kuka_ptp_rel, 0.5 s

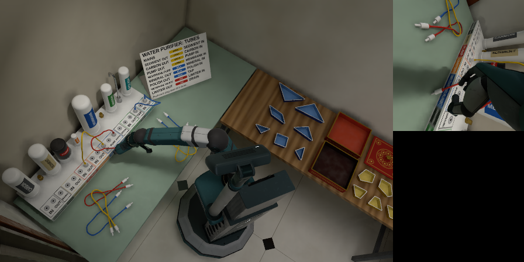R joints -56 23 97 24 -56, 412 491 110, 53 -11 -84, -16 96 -23, 15, tips 17 26 107, 17 68 108, 6 44 74. Torso joints 480. Base. Camera -260 534 1580, 38 -26 -89, -37 -92 11

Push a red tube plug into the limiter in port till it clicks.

PTP_REL {A1 -1.48, A2 6.23, A3 -2.04, A4 0.43, A5 -17.17}
GRIP(15.3)
